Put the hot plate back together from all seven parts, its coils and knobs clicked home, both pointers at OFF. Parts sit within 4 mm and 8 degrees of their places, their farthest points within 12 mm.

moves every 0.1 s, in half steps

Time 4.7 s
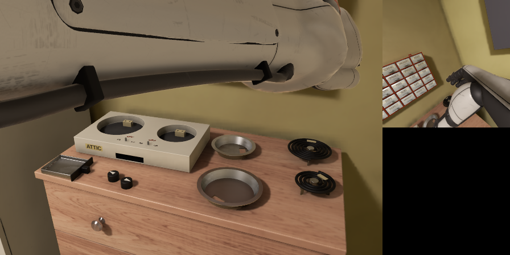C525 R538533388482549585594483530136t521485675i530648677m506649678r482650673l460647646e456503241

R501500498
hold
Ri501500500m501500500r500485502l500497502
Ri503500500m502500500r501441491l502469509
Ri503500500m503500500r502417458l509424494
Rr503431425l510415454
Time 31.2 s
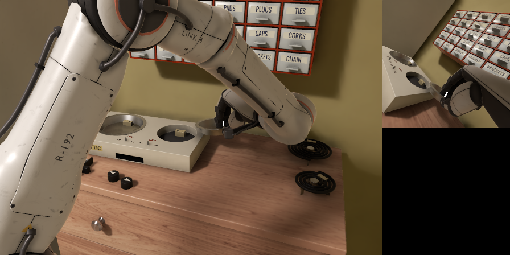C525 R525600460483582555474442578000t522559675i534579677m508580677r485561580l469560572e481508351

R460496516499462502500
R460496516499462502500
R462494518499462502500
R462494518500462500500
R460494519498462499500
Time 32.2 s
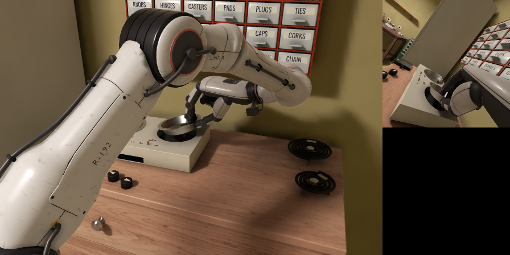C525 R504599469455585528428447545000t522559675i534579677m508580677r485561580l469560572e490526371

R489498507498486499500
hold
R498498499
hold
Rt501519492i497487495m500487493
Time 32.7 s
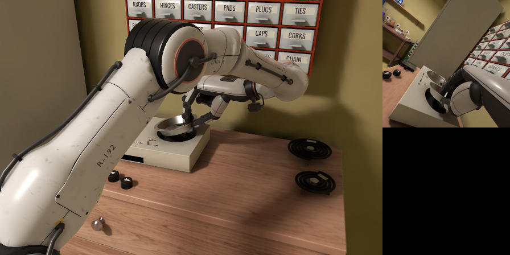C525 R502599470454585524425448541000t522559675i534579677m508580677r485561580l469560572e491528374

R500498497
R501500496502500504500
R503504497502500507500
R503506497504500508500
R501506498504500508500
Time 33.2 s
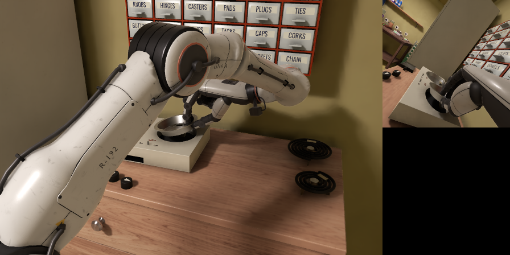C525 R502600470451584525427445540000t521558674i533578677m510579677r485561580l469560572e492530374

R501510496504500508500
R501514498502500507500
R500514497
R500514497
R500514497
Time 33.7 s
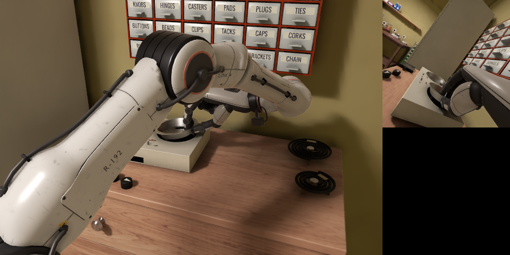C525 R503604470447580527430441539000t521559674i533578677m510579677r485561580l469560572e494533375

R498514499
hold
hold
hold
R500498497t502519493
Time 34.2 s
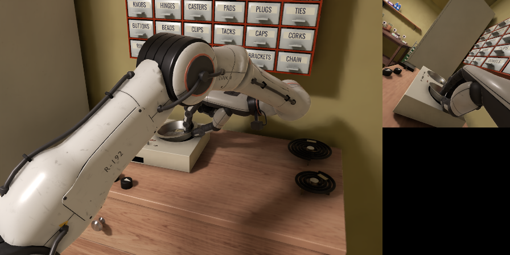C525 R502606470447580527430441539000t521558674i533578677m510579677r485561580l469560572e494534376

hold
hold
R501496496t501510497i499494498m499494497
Rt500501500i500500501m500499500
R504494495t500499500i500501500m500501500
R504494495t500499499i500501499m500501499
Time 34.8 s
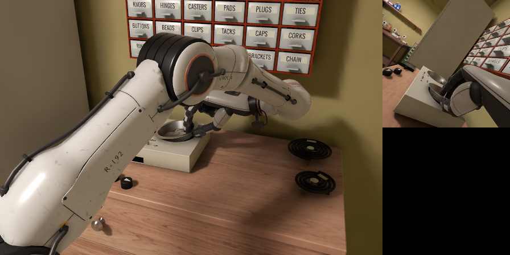C525 R503606470447580527430441539003t521556675i534579678m510582678r485561580l469560572e494534376

R504494495t500499499i500502499m500501499
R504494495t500498500i500503500m500501499
R504494495t500489501i500509500m500507500r500497504l501497503
R504494495t500486502m499508500r501496505l500498504
R504494495t501486502i500506501r500498509l501497508
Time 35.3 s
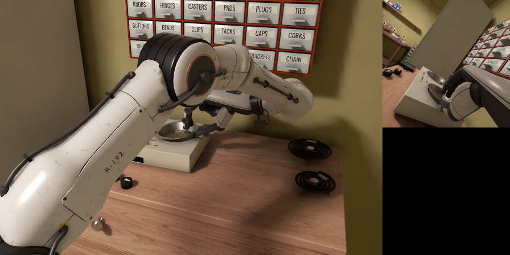C525 R504604469447580527430440539021t521547675i534589677m510590677r486558584l469557576e495534375

R504492495t500488502m499502501r500499506l501500505
R501486496t500490502l501500503
R500480497t500492501m500499500r500500503l501500502
R500484497r500500503l500500502
Rt500504500r500500503l500500502
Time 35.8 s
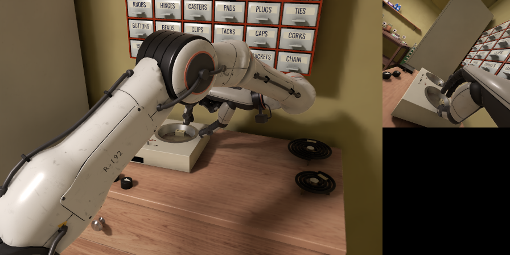C525 R504601469447581527430441539033t522536677i534590678m509590678r486557591l469556582e494533375

Rt500506500r500500503l500500502
R498498499t500506500
R500498497t500499499i500504499m500504500l501499502
R509496495498506499500t500492500i500509500m500509501
R525496492498514496500t500486500i500514500m500514500
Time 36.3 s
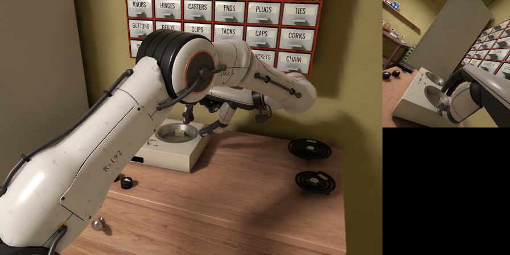C525 R506601469448581528431441542039t522536677i534596678m509597678r486557594l470555585e494532374

R540498489496524492500t500484500i500517500m500516500
R550500487495530491500t500483500i500517500m500517500
R554502488495532491500t500483500i500517500m500517500
R556504489493534489500t500482500i500517500m500517500
R557504491491536489500t500482500i500517500m500517500
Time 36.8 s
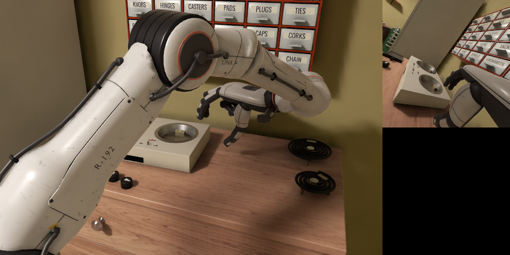C525 R519602467462586534440449561088t521512677i534622678m509622678r486557594l470555585e494525366

R559504492491536489500t500482500i500517500m500517500
R558504494491534489500t500487501i500516500m500517500
R556504495491534489500t500487499m500515500
R556502495491534489500t500491498
R556502495489534491500i500504499
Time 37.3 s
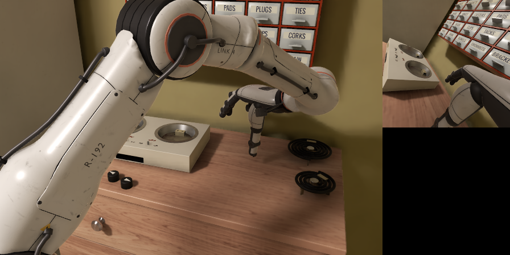C525 R537605466481592534462461584136t521487676i534644678m509647678r486557594l470555585e491519360

R558502496489536491500
R557502498491534492500
R559502498490534494500
R559502498487536494500
R559502498487536494500
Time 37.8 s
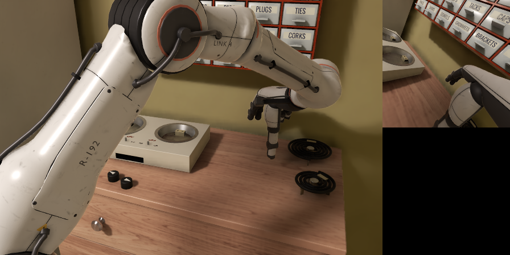C525 R554606465493596526490473596136t521485675i534647677m509648678r486557594l470555585e489516358

R558504499488534495500
R558504499488534495500
R560504500487534497500
R560504500487534497500
R562504500488534498500
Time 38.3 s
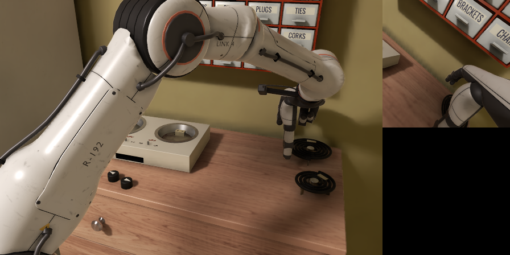C525 R569609464500599516517484597136t521485675i534647677m509648678r486557594l470555585e490518360

R560504500487534500500
R558502502487534500500
R556502505489532501500
R551500504489528501500
R540500502492522501500
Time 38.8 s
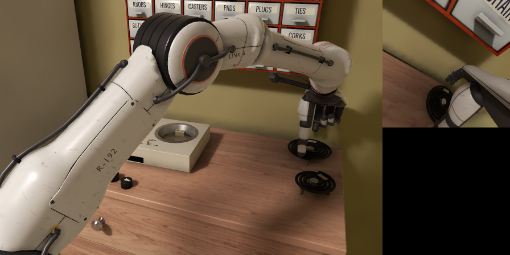C525 R586610464499600503547498588136t521485675i534647677m509648678r486557594l470555585e495526366

R527498502494516500500
R513498500
hold
R498498499500500497500
hold
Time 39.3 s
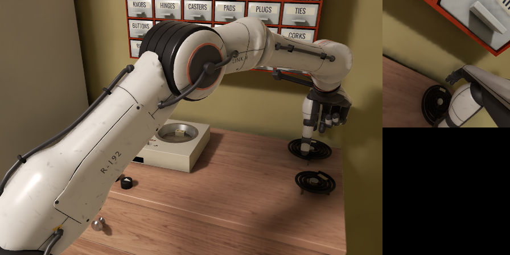C525 R588610464499600501552500585136t521485675i534647677m509648678r486557594l470555585e497528367

hold
hold
R500502497
R498514496498500499500
R498528493
R498534496
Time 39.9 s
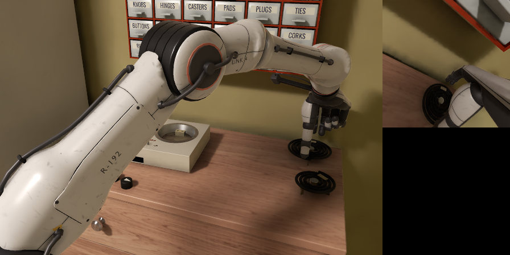C525 R588614464499600500552500585136t521485675i534647677m509648678r486557594l470555585e497529368

R500530497
R500516497
hold
hold
hold
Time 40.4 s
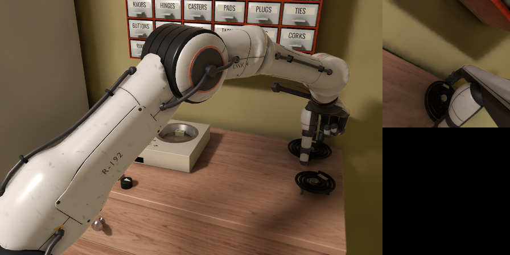C525 R589618463500600500552500585136t521485675i534647677m509648678r486557594l470555585e497530368

R497498497t500507502i500495501m500498500
Rt500513502i500489501m500493500
Rt500515501i500486501m500489500
Ri500501500m500489500
Rt500499500i500499500m500501500
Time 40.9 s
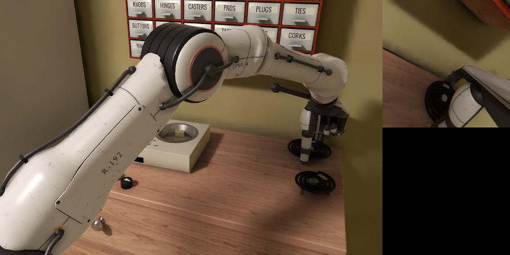C525 R588618463500600500552500585124t521495676i534641678m509639678r486557594l470555585e497529368

R498496499t500506502i499495501m499500500r500500498l500500499
Rt500513503i499490501m500496500r500500496l501500496
Rt501519503i499490502m500492500r500500496
Rr500500496l501501496
Rt501518502i499489502r500500496l501501496
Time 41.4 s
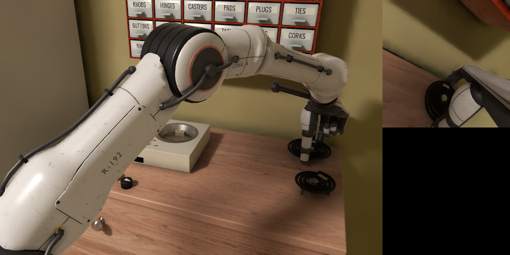C525 R588618463500600500552500585122t521496677i534640678m509639678r486557589l470556580e497529368

R496496499r500501496
R481492497r500501496l500501497
R463486498r500501496l500501497
R442478498
R425474499t501517502r500501496l500501497
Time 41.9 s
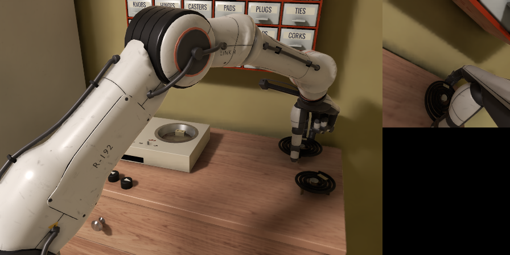C525 R579615463500600501552499585122t521496677i534640678m509639678r486558583l470558575e492523366

R410472498
R400470497500498500500
R396472496r499502498l500501499
R396472499500498500500
R396472499
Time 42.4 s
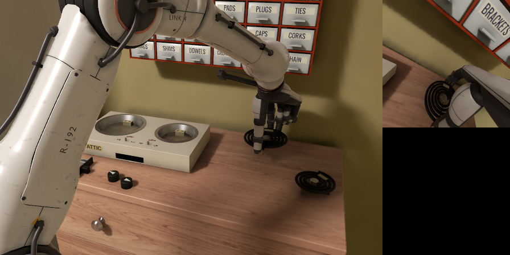C525 R555609463501600502552498586122t521496677i534640678m509639678r486560580l469559572e475509359

R396472499499498502500
R398472500
R400470504499496502500
R399472509
R398476513
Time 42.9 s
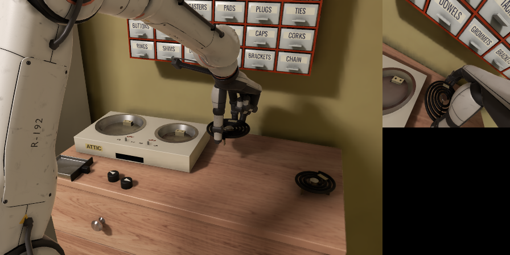C525 R525601465502600502550498587122t521496677i534640678m509639678r486560580l469559572e461500351

R395482519
R397488523
R397492526499498502500
R399494527
R399494530500498503500
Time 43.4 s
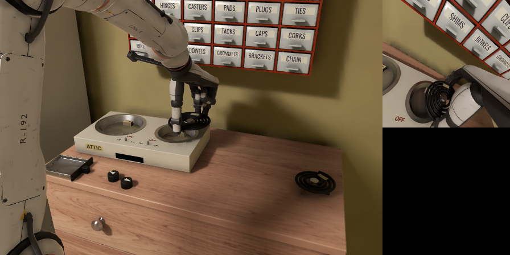C525 R497599473502600501550499587122t521496677i534640678m509639678r486560580l469559572e452498348

R400496529500498503500
R399498530
R399498530
R399498530499498502500
R402496530
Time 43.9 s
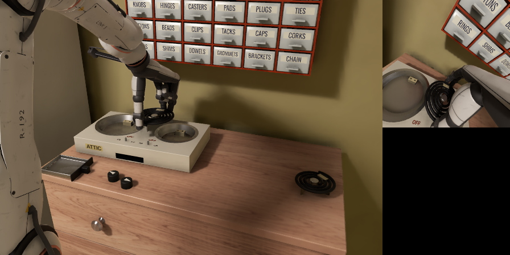C525 R473599481502600500549499587122t521496677i534640678m509639678r486560580l469559572e446499352

R402500530500498503500
R406504528
R414506525
R427510522
R449510514
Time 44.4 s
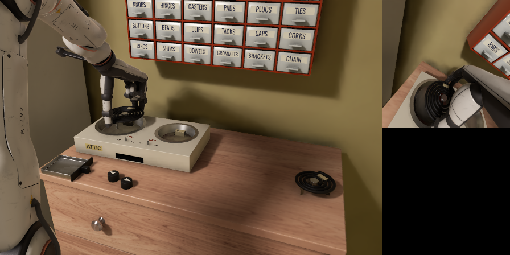C525 R447602489501600499549500587122t521496677i534640678m509639678r486560580l469559572e440501359

R467508509
R485502503500498503500
R496498499
hold
hold
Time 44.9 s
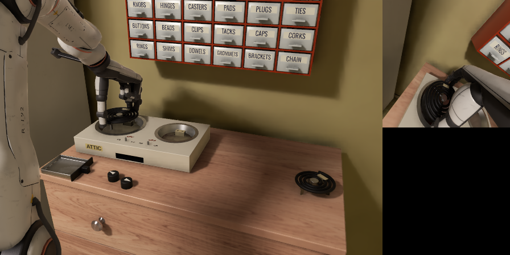C525 R444602490500600499548501588122t521496677i534640678m509639678r486560580l469559572e439502361

hold
hold
R501498496
R502498494
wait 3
R501504498
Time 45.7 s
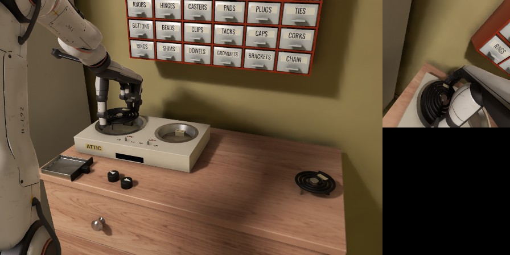C525 R444603490500600499548500588122t521496677i534640678m509639678r486560580l469559572e439502360

R503510500
R503512500501502498500
R501510498
R498510496
R500510497
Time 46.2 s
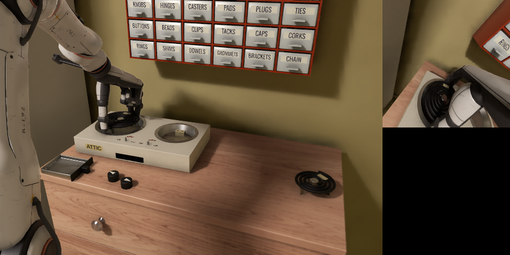C525 R444607490501600500549500587122t521496677i534640678m509639678r486560580l469559572e439503362

hold
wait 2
R501498496t500508501i500494501m500496500
Rt500499500i500499500m500499500
Ri500501500m500501500
Rt500499500i500502500m500502500
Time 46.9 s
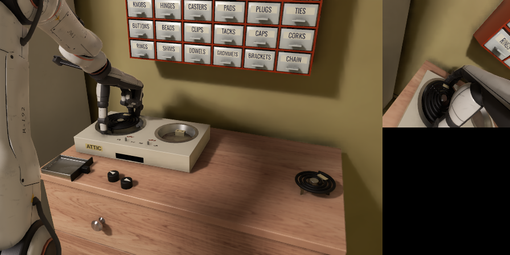C525 R444607490501600500549500587125t521493677i534640678m509639678r486560580l469559572e439503362

Rt500499500i500503500m500503500
Rt500498500i500503500m500503500
hold
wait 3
R500494497
R500486497r501500500l499500500
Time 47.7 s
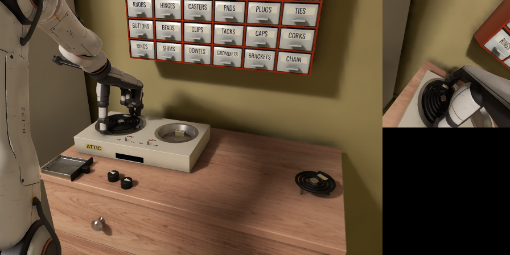C525 R444607490501600500549500587131t521491677i534644678m509643678r486560580l469559572e439503362

R500480500m500501500r501499502l499499502
R503478503t500498500r500499505l501497504
R505482504m500501500r500499505l501497508
Rt500498500r499498509l501499505
Rl501500503
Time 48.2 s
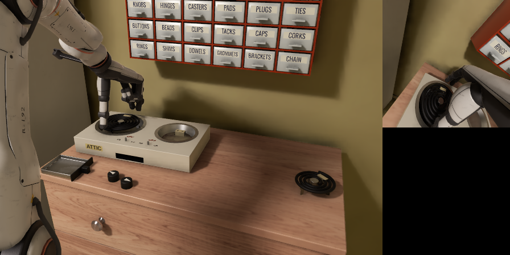C525 R445603491501600500549500587134t521489677i534644678m509644678r486558586l469556579e439503361

Rr500499506l501500502
Rr500500503l501500502
R500498497t500505500i499494500m500495500r500500503l501499504
Rt500510500i499488500m500489500
Rt500512500i500488500m500488500
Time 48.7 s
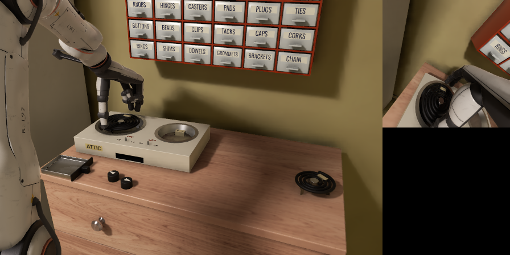C525 R445603491501600500549500587117t521497677i533635678m509636678r486557594l470555584e439503361

Rt500511500i500488500m500488500
Rt500511500i500488500m500488500
Rt500502500i500499500m500499500
Rt501512500i500495500m500495499r500501497l500501498
Rt500502500i500497500m500496500r500501500l500500501
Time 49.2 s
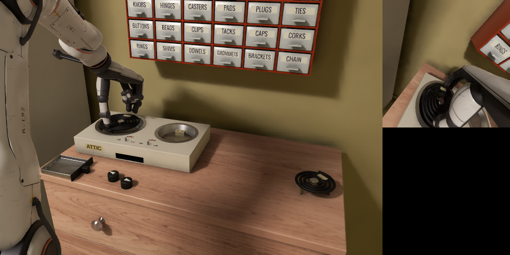C525 R445603491501600500549500587091t522511677i533623678m509624678r486558592l470556583e439503361

Rt500503500r500500501
Rt500506500i500496500m500496500r500499500l501500500
R500502497t501516499i500492500m500493499r500500496l501501496
R500510497t500499500i500501500m500501500r499500500l501500500
R500516497r500500502
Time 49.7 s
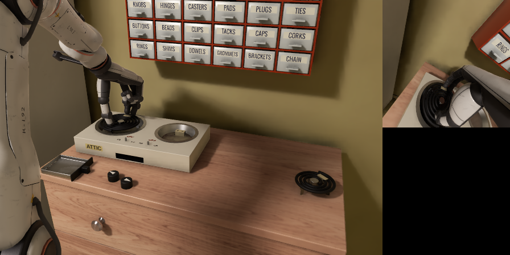C525 R445605491501600500549500587077t522520677i533618678m509619678r486557592l470556583e439503362

R501516498l500500502
R501522496t499492500l500500501
R500530494t500492500
R500536494t500491500
R501544493t500490500m501503501
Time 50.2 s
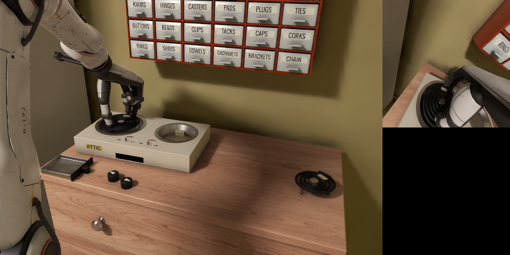C525 R445605492500600500548500588083t521517676i533621678m508620677r486557594l470555585e439503363

R502546491t501489500m501503501
R501546490t501489500
Rt501488500m501504502
Rt501487500
Rm501505502
R501536490t501486500
R499518489t502485500m501506502
R499500489m501506503
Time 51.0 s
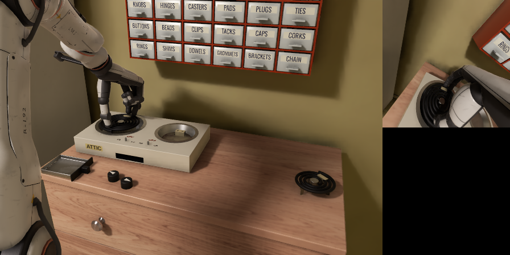C525 R445605491500600499549500587093t522507676i533622678m509622678r486557594l470555585e439504363

R501482493t501488500m501505502
R503476497t500502500
R503480497t499509500m500498499
Rt499510500m499496499
hold
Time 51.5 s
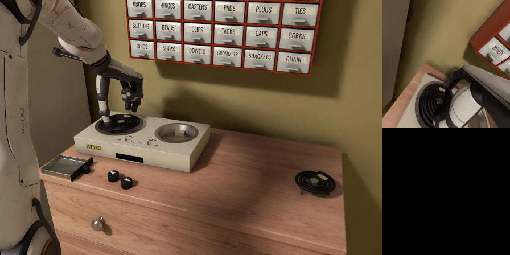C525 R445602491501600500549500587091t522510676i533622678m509622679r486557594l470555585e439503361

Rt500503500m499498499
R511498493500502500500t500495500i500507500m500506499
R528494485500508500500t500490500i500510500m500511500
R553492471500514500500
R577494458500520500500i500504500
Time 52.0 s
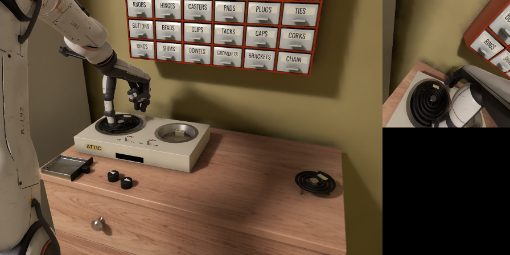C525 R453601487501600500555500584108t521502676i534631678m509632678r486557594l470555585e441501359

R591498451500524500500
R595500449500526500500
R598502449498526499500
R598502449498526499500
R596502450498528499500
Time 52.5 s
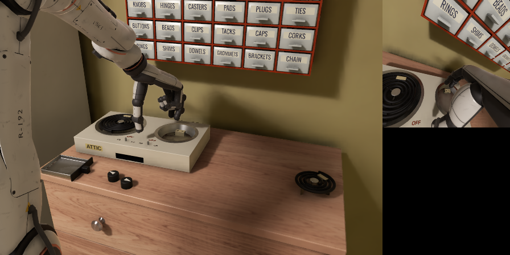C525 R479601474500600500573500568110t522501676i534632678m509632678r486557594l470555585e445499351

R599504447498528499500
R598504449500526497500
R598504449500526497500
R598504449498526499500
R599504447498528499500
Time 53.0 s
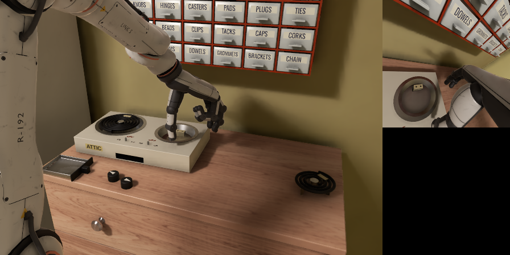C525 R505603460499600500588501548110t522501676i534632678m509632678r486557594l470555585e450498348

R598504449500528497500
R596506450500526497500
R598506449498526499500
R598506449498526499500
R599506447500528497500
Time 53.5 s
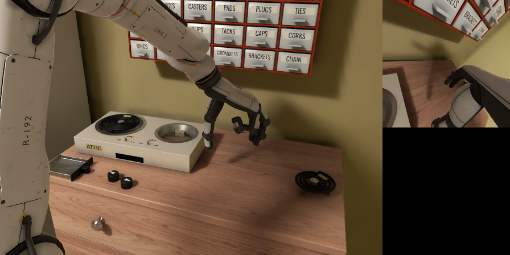C525 R529604448499600500596501527110t522501676i534632678m509632678r486557594l470555585e455499349

R598504449500528497500
R598506449500526497500
R598508452500526497500
R598508452498526499500
R599506450498526499500
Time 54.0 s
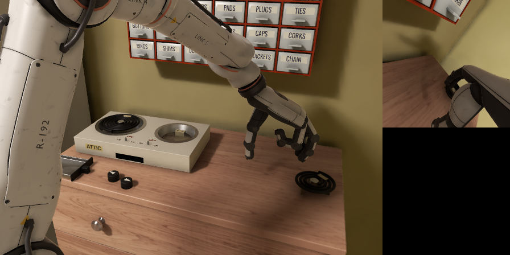C525 R557607434499600500600501500110t522501676i534632678m509632678r486557594l470555585e464502352

R595508449498526496500
R591510451498526496500
R577510461500522497500
R557510472500514497500
R531508485500508497500
